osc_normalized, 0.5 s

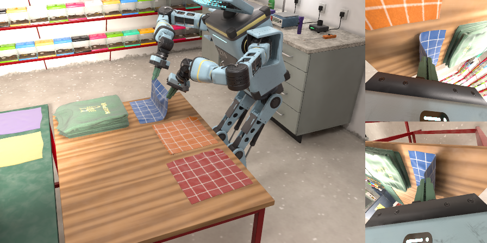R 503 -139 917, 46 25 -85, -85 -14 -51, 2. L 500 112 915, 42 -34 -84, 84 -19 50, 2. Base. Camera 998 1635 1693, -30 -81 -50, -93 36 -2

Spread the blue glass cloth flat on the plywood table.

[-0.195, 0.000, -0.214, -0.051, -0.109, 0.041, 0.90, -0.199, 0.001, -0.207, 0.080, -0.115, -0.057, 1.00, 0.000, 0.000, 0.000]
